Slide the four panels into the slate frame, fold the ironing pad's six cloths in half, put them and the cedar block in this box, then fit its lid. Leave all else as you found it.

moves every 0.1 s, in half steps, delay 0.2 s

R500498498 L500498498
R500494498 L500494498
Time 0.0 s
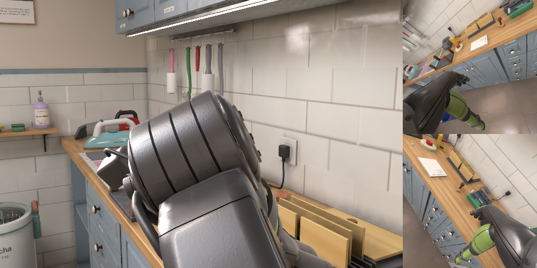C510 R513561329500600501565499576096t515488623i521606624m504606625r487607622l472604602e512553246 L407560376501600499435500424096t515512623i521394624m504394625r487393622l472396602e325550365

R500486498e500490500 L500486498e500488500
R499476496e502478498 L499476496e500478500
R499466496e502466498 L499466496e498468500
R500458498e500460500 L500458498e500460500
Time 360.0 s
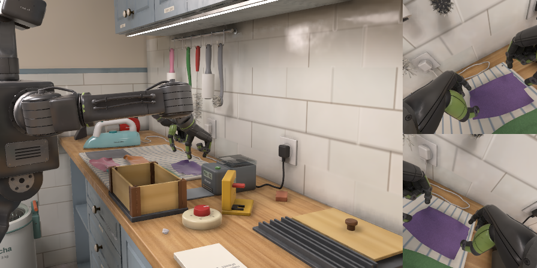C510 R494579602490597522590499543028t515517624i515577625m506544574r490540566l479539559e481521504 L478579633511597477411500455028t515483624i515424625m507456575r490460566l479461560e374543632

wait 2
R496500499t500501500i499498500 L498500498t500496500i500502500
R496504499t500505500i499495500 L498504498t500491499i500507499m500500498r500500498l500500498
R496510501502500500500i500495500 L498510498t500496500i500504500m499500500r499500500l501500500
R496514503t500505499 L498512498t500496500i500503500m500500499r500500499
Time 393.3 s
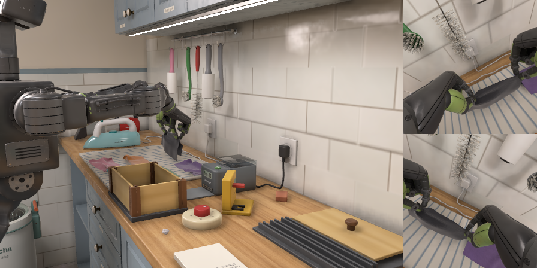C510 R474570646489597522590500544000t515541623i516556624m507545563r490543557l479542552e455525546 L459570677510597477410499455000t517459622i517444624m507455563r489457556l478458551e370536636

hold
hold
hold
hold
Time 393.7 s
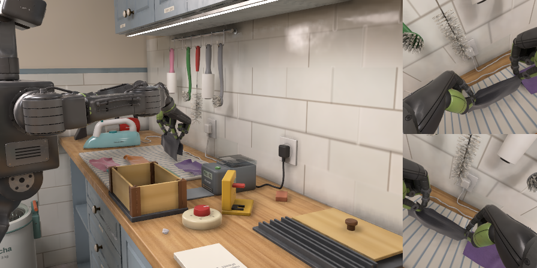C510 R474570646489597522590500544000t515541623i516556624m507545563r490543557l479542552e455525546 L459570677510597477410499455000t517459622i517444624m507455563r489457556l478458551e370536636

hold
hold
hold
hold
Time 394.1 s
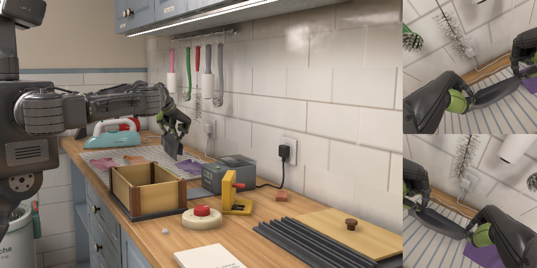C510 R474570646489597522590500544000t515541623i516556624m507545563r490543557l479542552e455525546 L459570677510597477410499455000t517459622i517444624m507455563r489457556l478458551e370536636

hold
hold
hold
hold
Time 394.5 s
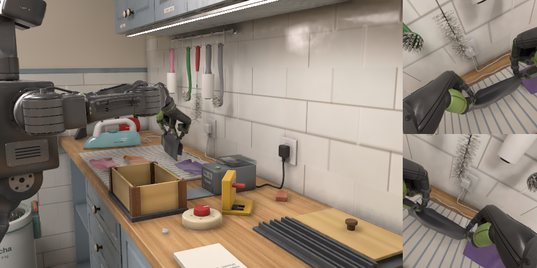C510 R474570646489597522590500544000t515541623i516556624m507545563r490543557l479542552e455525546 L459570677510597477410499455000t517459622i517444624m507455563r489457556l478458551e370536636

hold
hold
hold
hold
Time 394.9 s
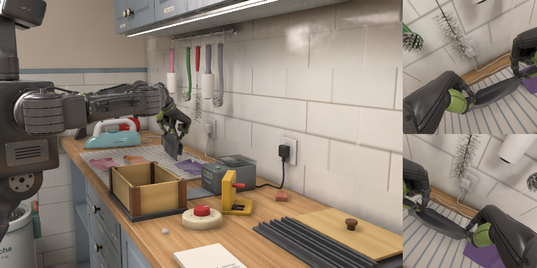C510 R474570646489597522590500544000t515541623i516556624m507545563r490543557l479542552e455525546 L459570677510597477410499455000t517459622i517444624m507455563r489457556l478458551e370536636

hold
hold
hold
hold
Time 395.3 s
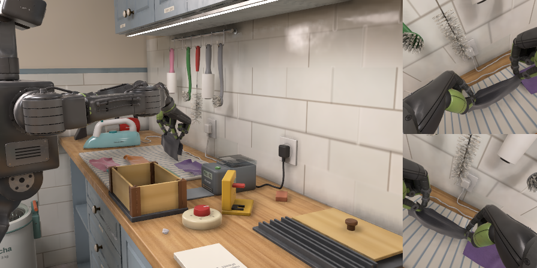C510 R474570646489597522590500544000t515541623i516556624m507545563r490543557l479542552e455525546 L459570677510597477410499455000t517459622i517444624m507455563r489457556l478458551e370536636

hold
hold
hold
hold
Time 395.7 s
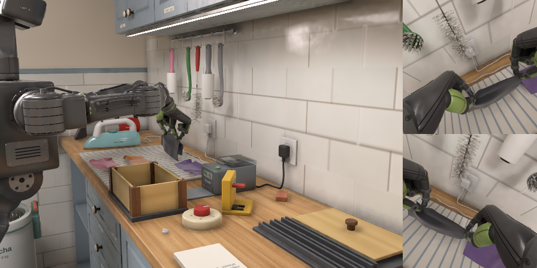C510 R474570646489597522590500544000t515541623i516556624m507545563r490543557l479542552e455525546 L459570677510597477410499455000t517459622i517444624m507455563r489457556l478458551e370536636

hold
hold
hold
hold
